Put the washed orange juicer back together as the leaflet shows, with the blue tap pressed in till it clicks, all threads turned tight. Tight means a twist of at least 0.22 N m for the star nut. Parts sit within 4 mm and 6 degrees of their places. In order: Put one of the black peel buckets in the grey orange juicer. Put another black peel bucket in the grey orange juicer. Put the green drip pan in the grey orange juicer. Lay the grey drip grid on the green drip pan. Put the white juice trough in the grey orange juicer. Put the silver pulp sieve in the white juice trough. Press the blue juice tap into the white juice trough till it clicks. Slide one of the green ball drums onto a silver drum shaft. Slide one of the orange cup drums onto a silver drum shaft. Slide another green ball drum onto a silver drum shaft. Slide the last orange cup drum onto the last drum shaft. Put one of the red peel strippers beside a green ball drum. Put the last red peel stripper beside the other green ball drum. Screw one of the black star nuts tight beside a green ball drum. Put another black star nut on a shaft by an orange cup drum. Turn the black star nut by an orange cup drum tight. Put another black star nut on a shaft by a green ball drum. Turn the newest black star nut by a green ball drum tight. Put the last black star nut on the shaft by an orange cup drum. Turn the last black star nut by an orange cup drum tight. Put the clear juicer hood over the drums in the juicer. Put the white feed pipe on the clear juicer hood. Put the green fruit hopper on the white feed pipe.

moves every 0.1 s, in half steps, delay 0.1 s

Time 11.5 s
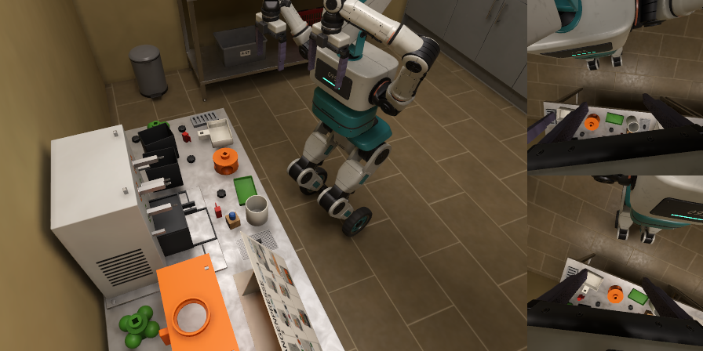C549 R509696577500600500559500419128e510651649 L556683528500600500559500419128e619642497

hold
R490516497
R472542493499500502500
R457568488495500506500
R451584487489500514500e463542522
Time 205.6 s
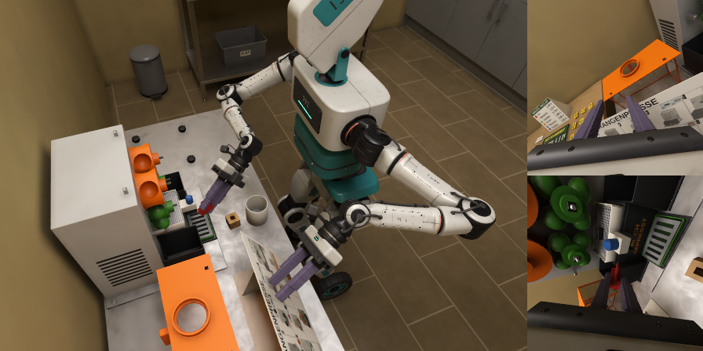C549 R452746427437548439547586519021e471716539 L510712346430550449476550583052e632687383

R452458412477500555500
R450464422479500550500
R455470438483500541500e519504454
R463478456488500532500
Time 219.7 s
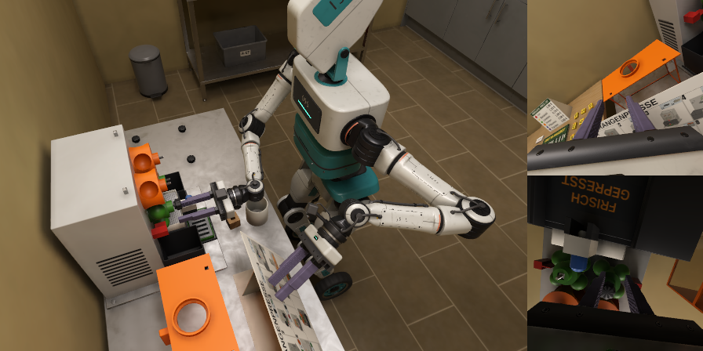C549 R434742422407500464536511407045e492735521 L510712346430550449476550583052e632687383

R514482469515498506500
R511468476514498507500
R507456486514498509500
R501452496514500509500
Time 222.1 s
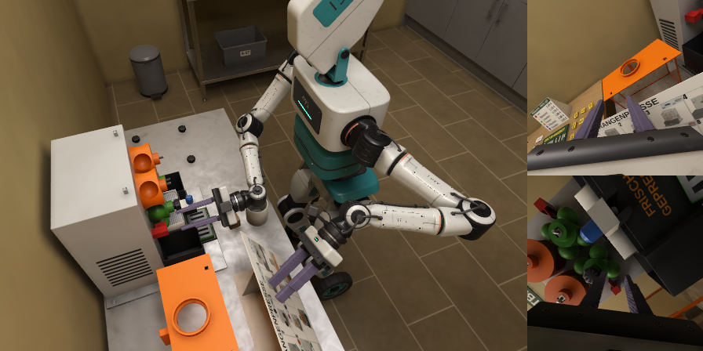C549 R436741416407502462528570434043e489728515 L510712345430550449476550583052e633687383

R498460510514502509500
R492468527514504507500
R489484536514504507500e474490524
R485494539514502507500
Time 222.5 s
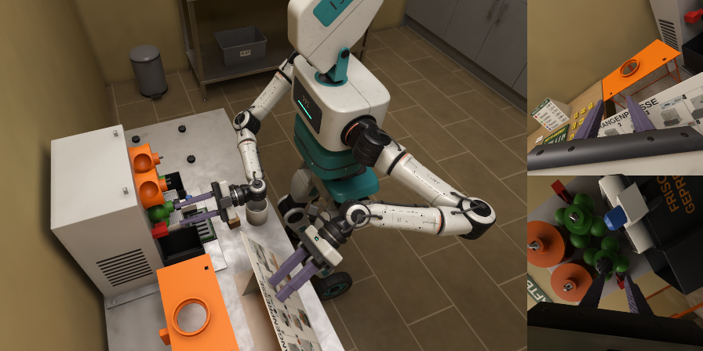C549 R435733418408500462524578442044e485726518 L510712346430550449476550583052e633687383

R482510542513504505500
R483524541512504502500
R488518527508502501500
R492502516
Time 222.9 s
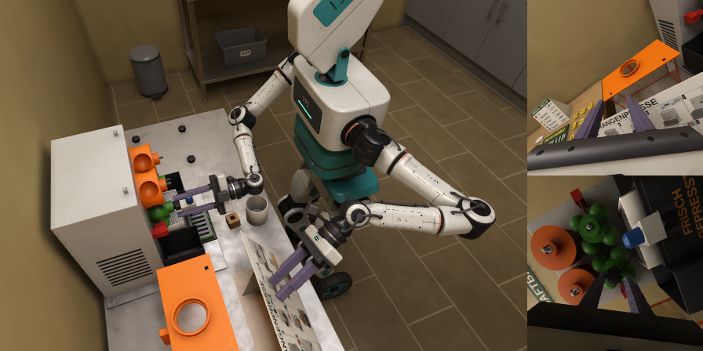C549 R432734426407500463520583448045e482726524 L510712346430550449476550583052e632687383

R497496507
hold
hold
R499500502500500500484
hold
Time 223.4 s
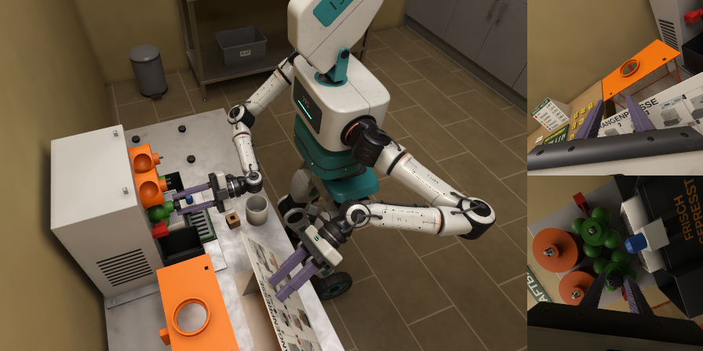C549 R432734426407500463521583449045e481726525 L510712346430550449476550583052e632687383

hold
hold
hold
hold
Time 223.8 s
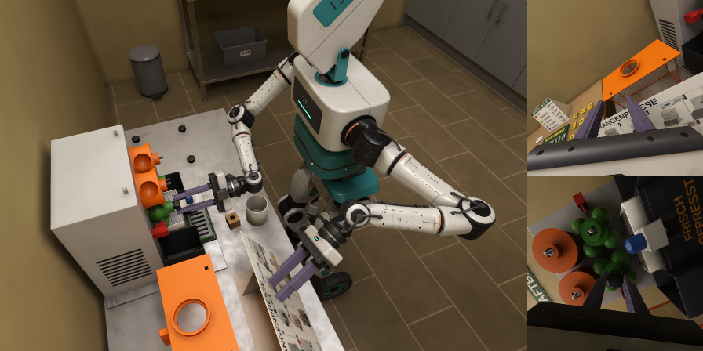C549 R432734427407500463521583449036e481726525 L510712346430550449476550583052e632687383

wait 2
R500500500464500487490
R500500500428500471500e520526503
R500500500415500466500
R500500500413500465500
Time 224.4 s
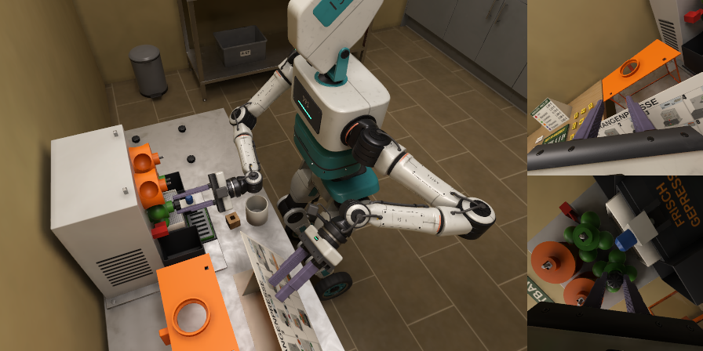C549 R432734426407500463530558425036e485730526 L510712346430550449476550583052e632687383

R500500500504500501500e498498499
hold
hold
hold
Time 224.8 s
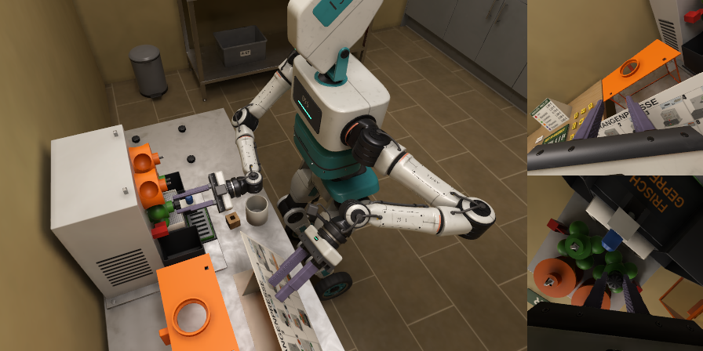C549 R432734427407500464531552420035e485730526 L510712346430550449476550583052e632687383

hold
R501498498487498495500
R501498498472498489500
R500498500478500492500
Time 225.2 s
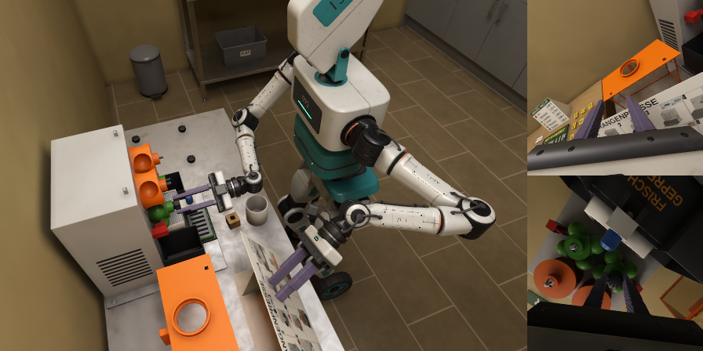C549 R432734426407500463533543416035e485731526 L510712346430550449476550583052e632687383

hold
R499502502498500499504
hold
hold
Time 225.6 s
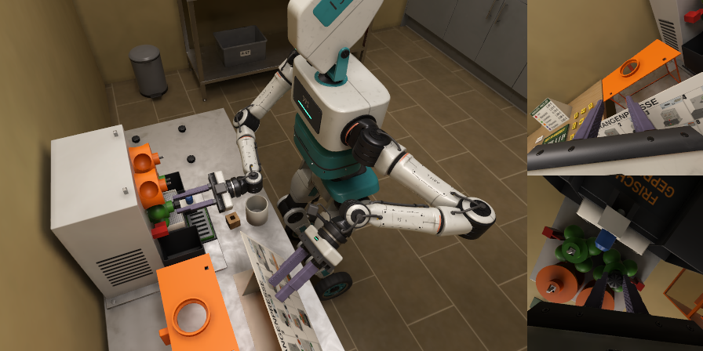C549 R432734426407500463534539415034e486732526 L510712346430550449476550583052e632687383

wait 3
R500502500486500493500
R500502500473500488500
R500500500478500490500
hold
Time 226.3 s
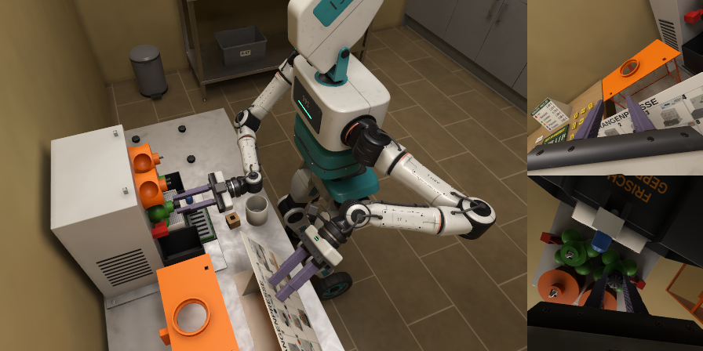C549 R432734426407500463535528411034e487733526 L510712346430550449476550583052e632687383

hold
R500500500496500499516
hold
hold
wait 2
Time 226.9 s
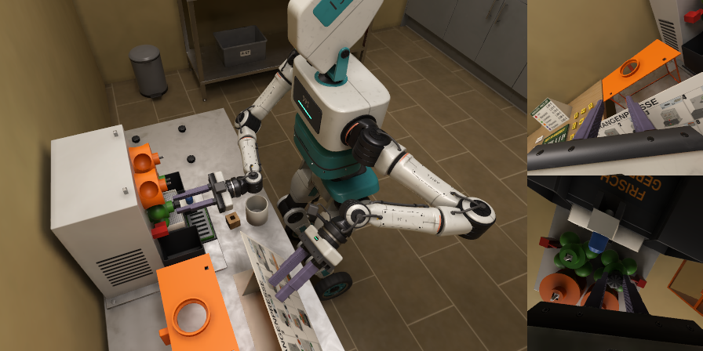C549 R432734426407500463536527410034e487733526 L510712346430550449476550583052e632687383

hold
R506500502
R526498510502500501500
R547498522506498500508e500510522
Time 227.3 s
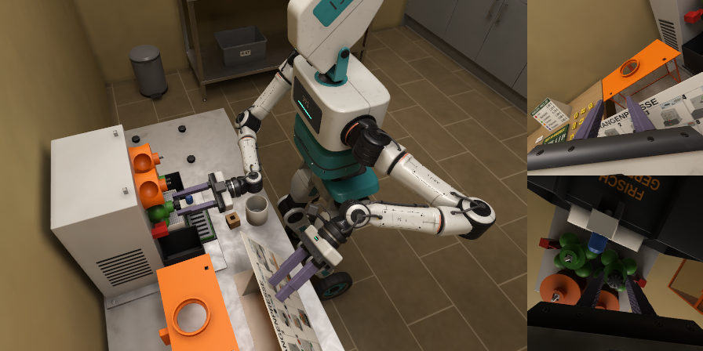C549 R433734427407500463536526410050e488734527 L510712346430550449476550583052e632687383

R548502548516492491500e484508554
R536510575524486481500e472504588
R515522602532482471500e464492614
R499534617536480466500e461476633
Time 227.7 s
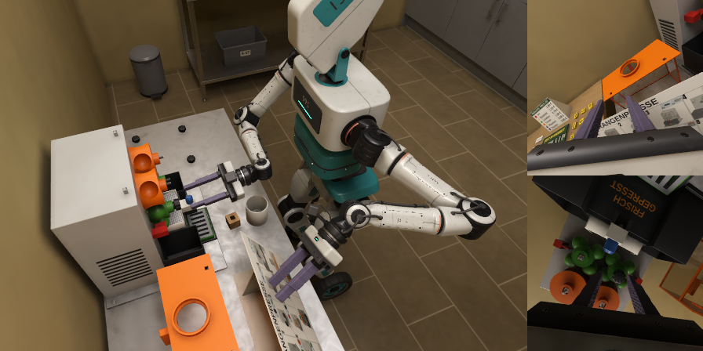C549 R442735439411514457546533418058e483735544 L510712346430550449476550583052e633687383

R487542621538478467500e463458640
R479546620540478466500e470440638
R474548621540478466500e479426631
R472552622539478465500 L500500500
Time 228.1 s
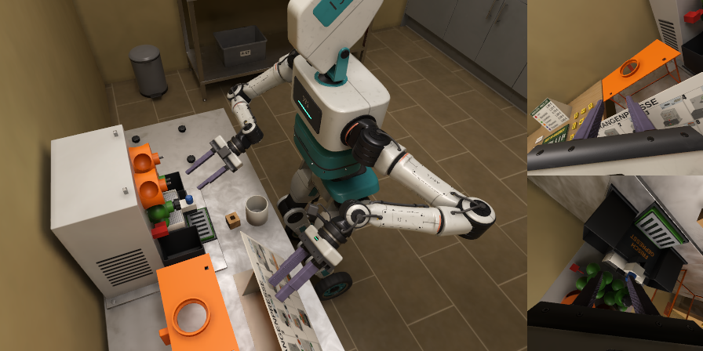C549 R439744466427549452567540438058e476722574 L510712346429550449476550583052e633686383

R470554621539478463500
R467552618539478463500
R467554618539478465500
R468556618539478465500
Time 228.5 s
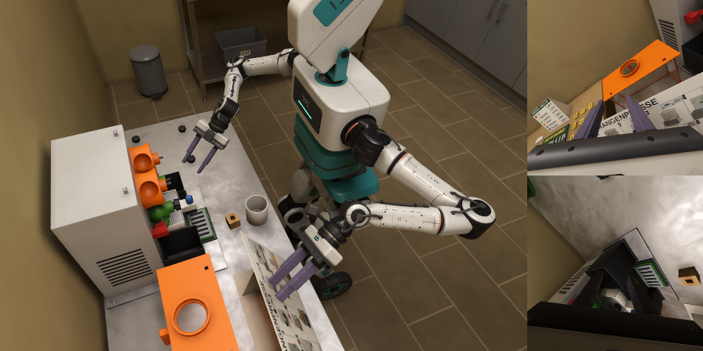C549 R433755489448575459584536460058e477710591 L510712346430550449476550583052e632687383

R468556618539478463500
R467558616539478463500
R471558607538480467500
R475554595534480472500
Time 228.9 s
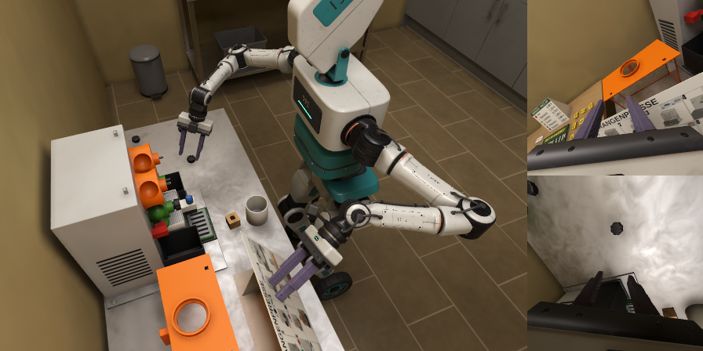C549 R424769518480596480597518486058e476702595 L510712346430550449476550583052e632687383

R479546578528484476500
R485540558522488481500
R490530539515492489500
R495518524510496495500
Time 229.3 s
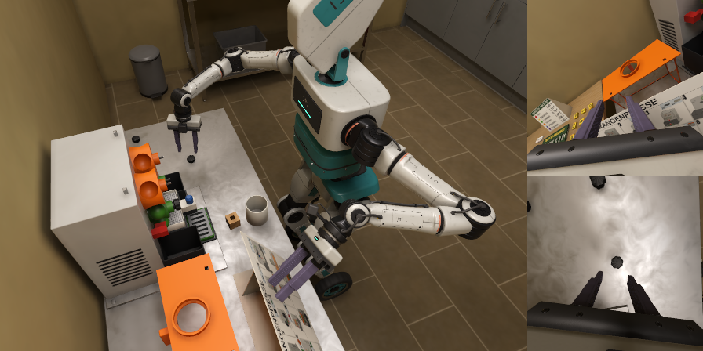C549 R420778533498600497600502499058e473703589 L510712346430550449476550583052e632687383

R498508510505498498500
hold
hold
R500500500
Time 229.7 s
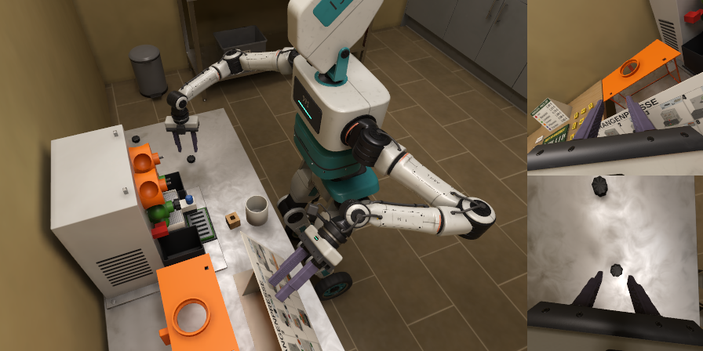C549 R420780535500600500600500500058e473703588 L510712346430550449476550583052e632687383

hold
hold
R501526503500502500500
R504550506500504500500
R505558504500504500500e503514497
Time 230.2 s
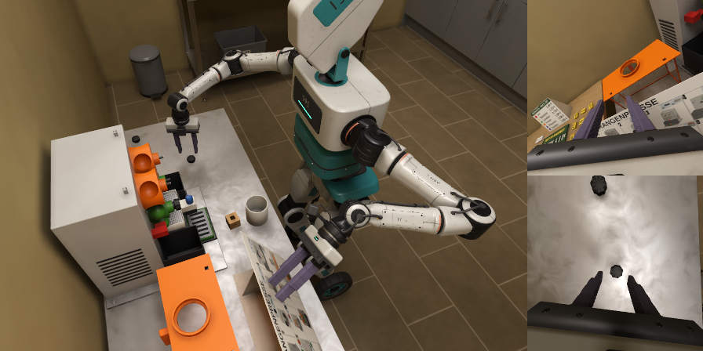C549 R420784536500600501600500499058e473704588 L510712346430550449476550583052e632687383

R501554503500504500500
R500544500
R502536501
R500520500
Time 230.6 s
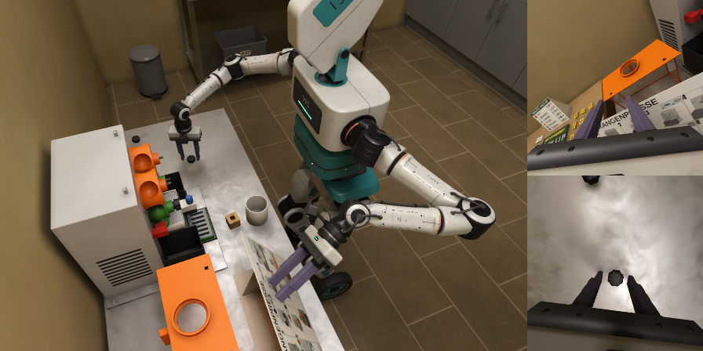C549 R421795536500600501600500497058e473708586 L510712346430550449476550583052e632687383

hold
R500500500
R500500500499500502460
R500500500500500500460
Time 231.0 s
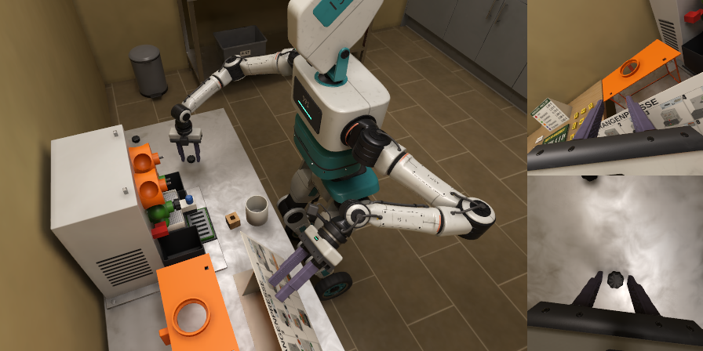C549 R421796536500600500600501497058e473709586 L510712346430550449476550583052e632687383

R500500500500500500460
hold
R500500500500500500461
hold
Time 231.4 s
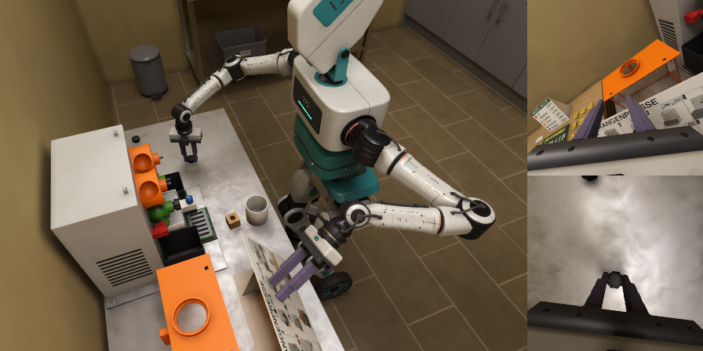C549 R421796536500600500600500497034e473709586 L510712346430550449476550583052e632687383

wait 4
R503474493
R506448479
R512432457
R519426439499500504500
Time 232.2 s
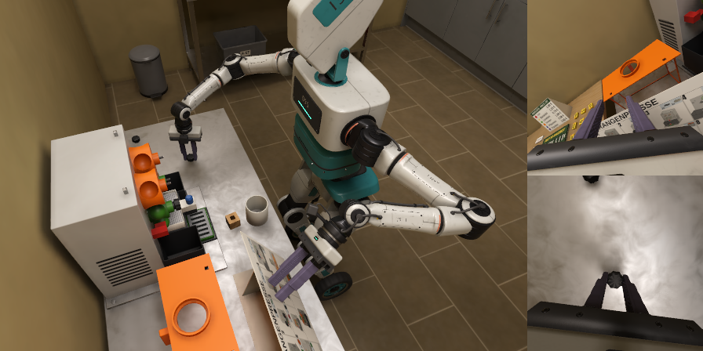C549 R422789533499600500600501497034e472706586 L510712346430550449476550583052e632687383

R519418420492500521500
R517416410485500539500
R516416406479500550500
R519418403479498552500
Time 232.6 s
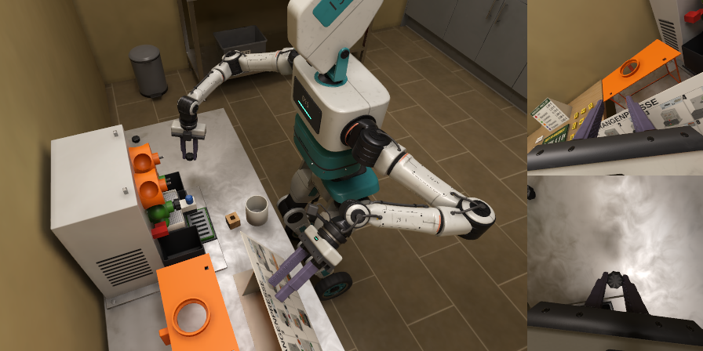C549 R425771515478597493598522496034e472703588 L510712346430550449476550583052e632687383

R521420399479498552500e492500482
R521420397479500552500
R522420395479500552500
R520420394479498552500
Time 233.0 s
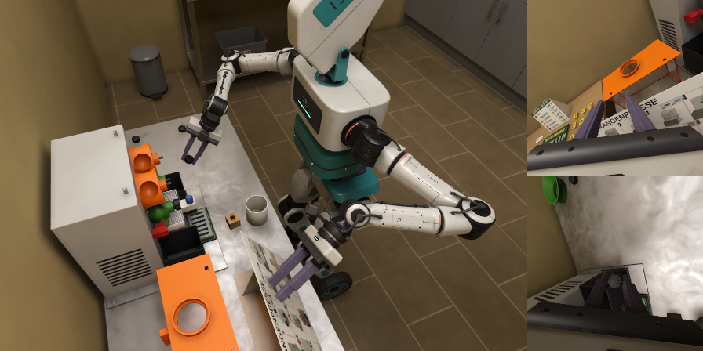C549 R430753493442579479582557490034e470705580 L510712346430550449476550583052e632687383

R520420394480498552500
R522420395480500552500
R520418394479500552500e491518394
R518418394478498554500e498510392
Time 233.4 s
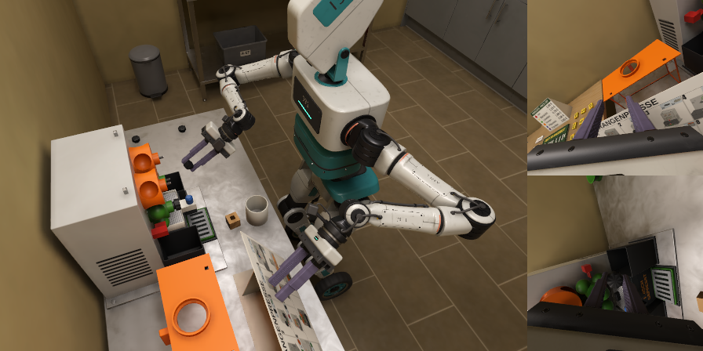C549 R435736469418547468554582480034e467711559 L510712346430550449476550583052e632687383

R518418394480498554500e504506393
R518418396481500551500e510500393
R515426403486500537500e512488404
R511436412491498524500
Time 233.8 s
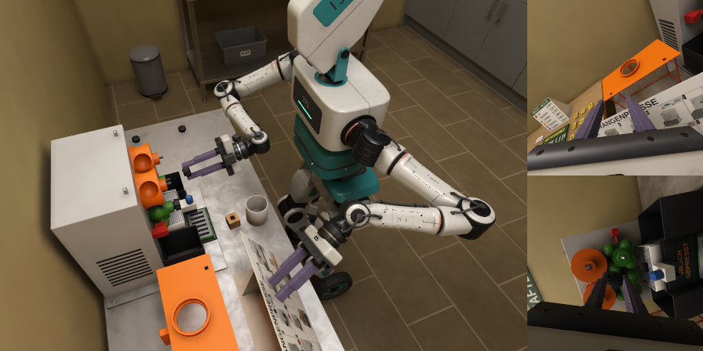C549 R438720449407512464524592468034e468711540 L510712346430550449476550583052e632687383

R505450429
R501464445
R499476463
R500484478
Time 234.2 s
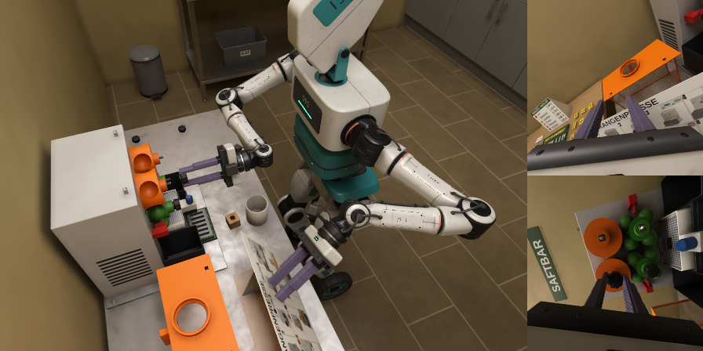C549 R440708432407500464514592464034e471707524 L510712346430550449476550583052e632686383

R499494491
R499498497
hold
hold
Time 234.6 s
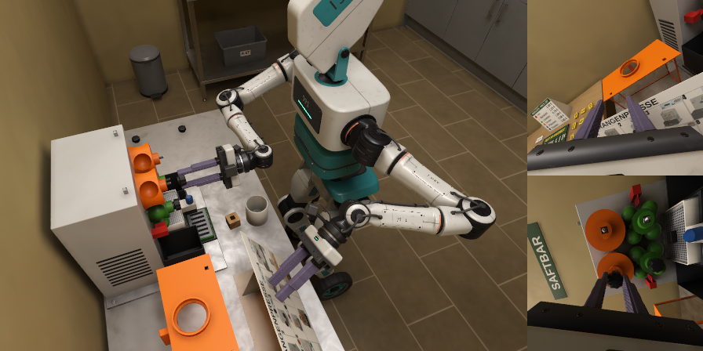C549 R440707430407500463514592465034e472707523 L510712346430550449476550583052e632686383

hold
R493502497
R483502494
R479502492
R479502492499500502500
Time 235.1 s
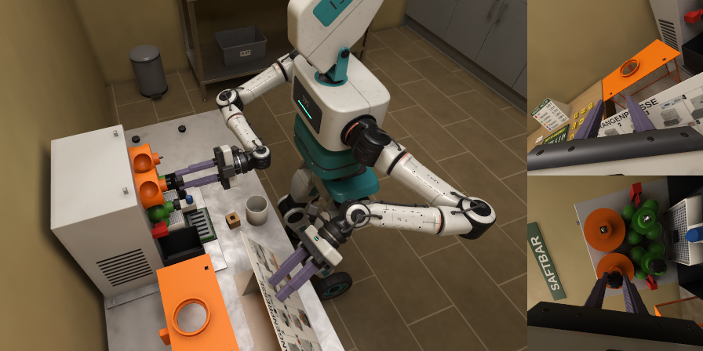C549 R438707429407500463514592465034e472707523 L510712346430550449476550583052e632686383

R483502494
R487502495
R493500497
hold
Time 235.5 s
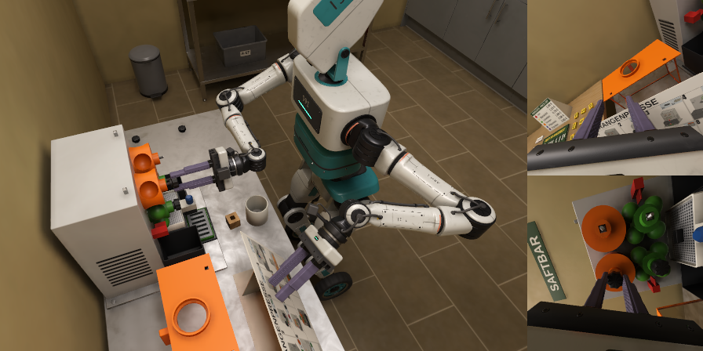C549 R434707428407499463513592464034e471707523 L510712346430550449476550583052e632686383

hold
hold
R491500496
R481500493493500497500
R485500494459500485500e506516502
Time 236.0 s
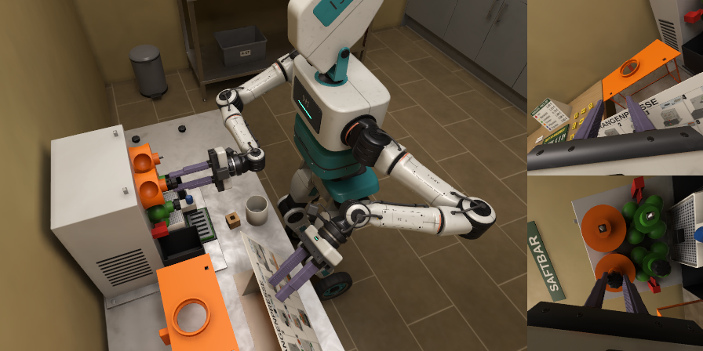C549 R433707427407499463514592464034e472707523 L510712346430550449476550583052e632686383

R493500497421498471500e515540506
R492500499403498464500e521554506
R492500499401498463500e526556505
R492500499401498463500e529554502
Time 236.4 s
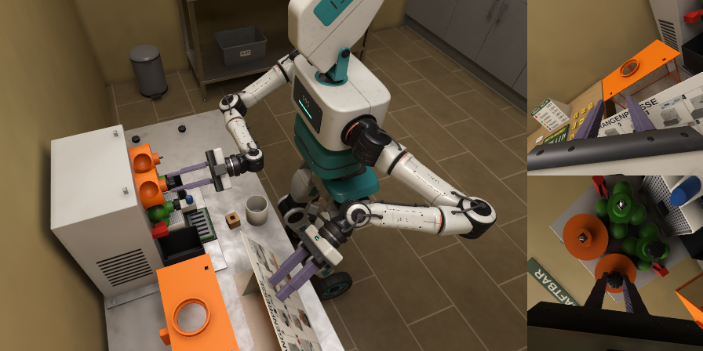C549 R433707427407499464529561426034e475714523 L510712346430550449476550583052e632687383

R492500499406498465500e529548502
R492500499440498478500
hold
hold
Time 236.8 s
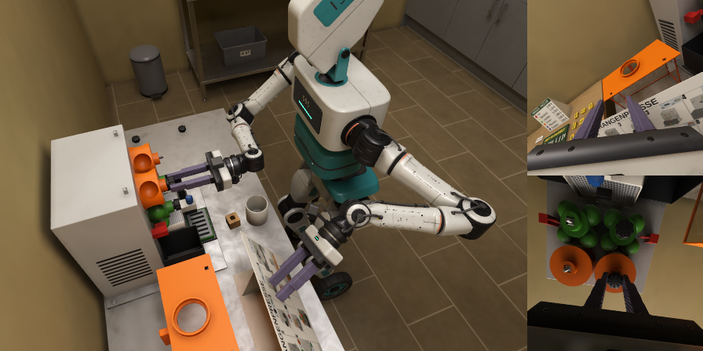C549 R433707427407500464536498407034e481724523 L510712346430550449476550583052e632687383

hold
R496500500
R500500500500500500511
R502500501
hold
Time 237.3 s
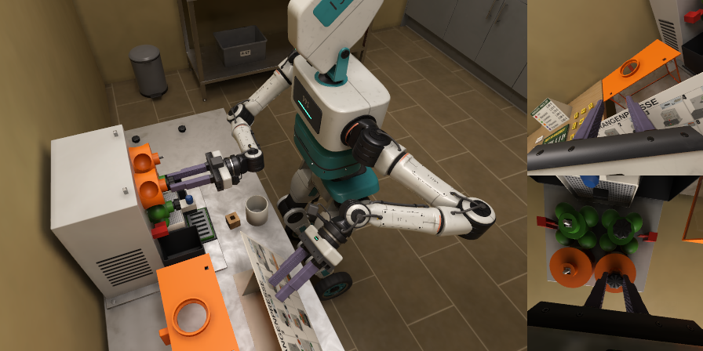C549 R433707427407500464536498407034e481724523 L510712346430550449476550583052e632687383

hold
hold
hold
R501502498502500501500
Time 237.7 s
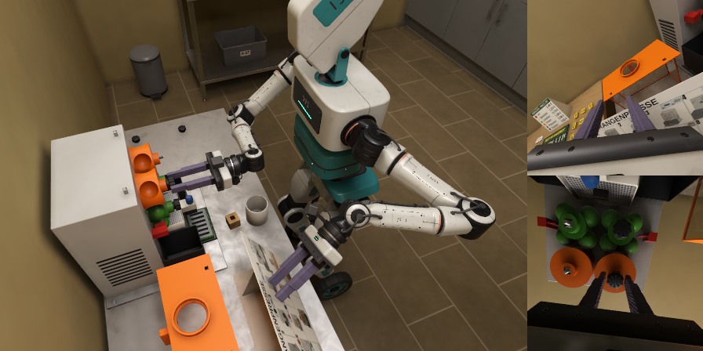C549 R433707427407500464536498407045e481724523 L510712346430550449476550583052e632687383

R501516492511500506500
R501530485522500510500
R503534482526500510500
R508530478529498509500
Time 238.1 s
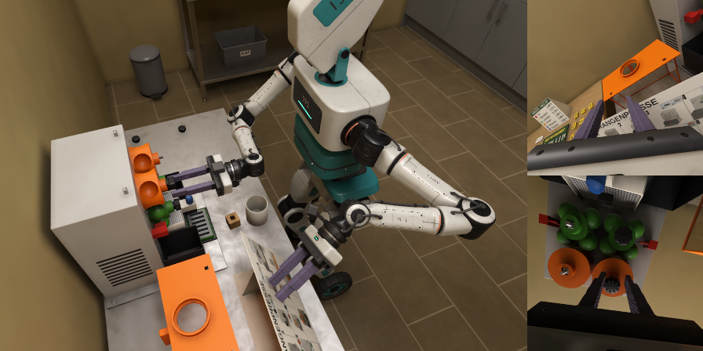C549 R433712425406499465535513407046e481724522 L510712346430550449476550583052e632687383

R512522468528498510500
R513508464528498510500e503480474
R513494471528498511500e499474474
R511478476527498512500
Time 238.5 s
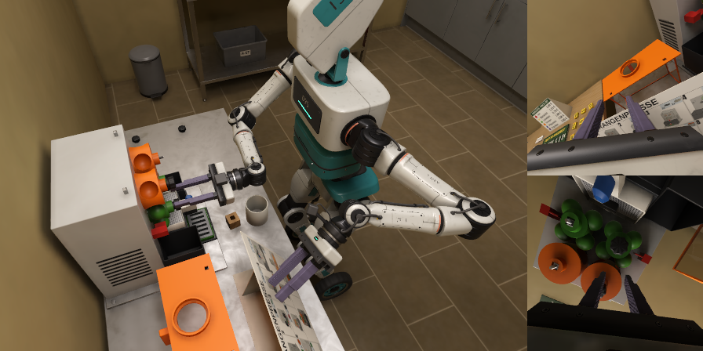C549 R435716420406500465534532411045e482722518 L510712346430550449476550583052e632687383

R510466480527498514500
R504460489527500514500
R503470499527500512500
R500472504527502512500
